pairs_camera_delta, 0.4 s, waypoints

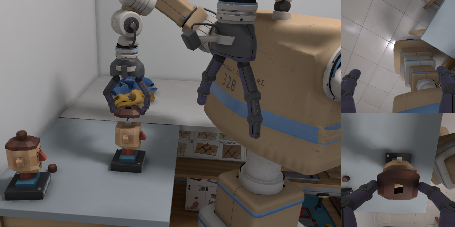R -120 -12 927, -4 92 39, 100 6 -6, 66, tips 0 -42 146, 0 41 146. L 92 -3 553, -4 93 38, -46 -35 82, 126, tips 0 75 146, 0 -74 147. Base. Camera 1299, 4 -93 -37

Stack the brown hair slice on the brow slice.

R: position x=+0 y=+20 z=+8 rotation rx=-0.5 ry=-0.5 rz=-0.1 grip=-15 thumb thumb_x=+0 thumb_y=+13 thumb_z=-2 index index_x=+0 index_y=-20 index_z=-3 | L: position x=+0 y=+0 z=+0 rotation rx=+0.0 ry=+0.0 rz=+0.0 | base forward=+0 left=+0 turn_left=+0.0
